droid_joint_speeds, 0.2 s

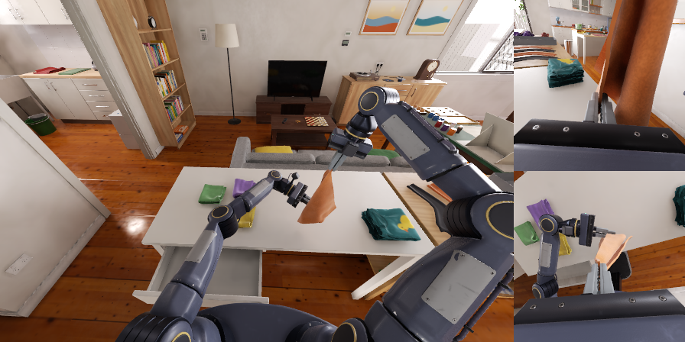R joints 32 40 75 63 -46 105 43, 516 -230 1222, 1 22 -98, -25 -94 -21, 2. L joints -6 104 82 27 -28 82 -93, 530 -234 984, -49 -85 -21, -87 50 0, 4. Torso joints 575. Base. Camera 58 3 1596, 75 4 -66, 5 -100 0

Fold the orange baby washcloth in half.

[0.00, 0.00, 0.00, 0.00, 0.00, 0.00, 0.00, 1.00, 0.00, 0.00, 0.00, 0.00, 0.00, 0.00, 0.00, 0.95, 0.000, 0.000, 0.000, 0.00]
